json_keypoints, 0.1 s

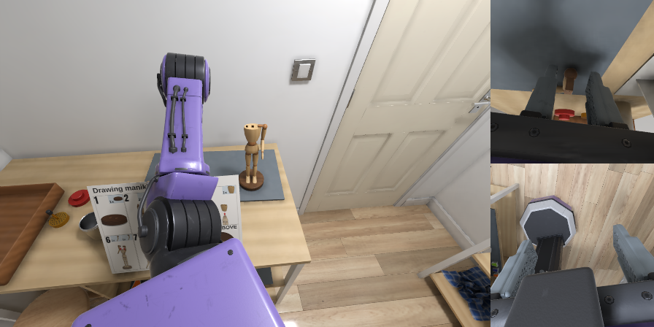R 435 -300 371, 0 0 -100, 0 -100 0, 94. L 54 653 46, -52 23 -82, -49 -87 6, 36. Base. Head 62 47. Camera 88 71 722, 32 61 -73, 88 -47 0
{"right": {"points": [435.0, -300.1, 491.0, 435.1, -243.1, 371.0, 435.1, -357.1, 370.9]}, "left": {"points": [116.0, 625.5, 144.4, 40.3, 629.0, 47.2, 67.6, 677.8, 43.9]}, "base": [0.0, 0.0, 0.000], "head": [1.082, 0.813]}

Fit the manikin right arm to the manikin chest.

{"right": {"points": [434.9, -300.2, 490.9, 435.0, -243.2, 371.0, 435.0, -357.2, 370.9]}, "left": {"points": [109.7, 628.7, 134.3, 34.2, 632.5, 37.0, 61.5, 681.2, 33.8]}}
